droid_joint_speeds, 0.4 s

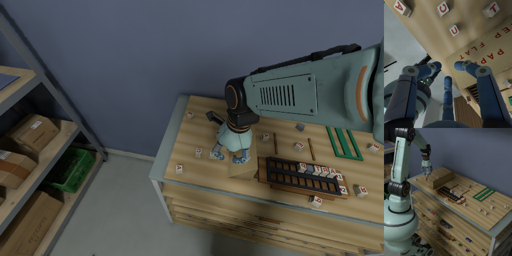R joints -26 6 116 -6 50 92, 351 166 996, 0 -1 -100, 46 -89 1, 31, tips 0 -23 146, 21 11 146, -20 12 146. Torso joints 248. Base. Camera 48 225 1489, 61 12 -78, 20 -98 0

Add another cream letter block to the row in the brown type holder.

[-0.60, 0.31, -0.29, -0.10, 0.03, 0.21, 0.78, 0.000, 0.000, 0.000, 0.000, 0.000, 0.000, 0.000, 0.000, 0.000, 0.000, 0.000, 0.000, 0.000]
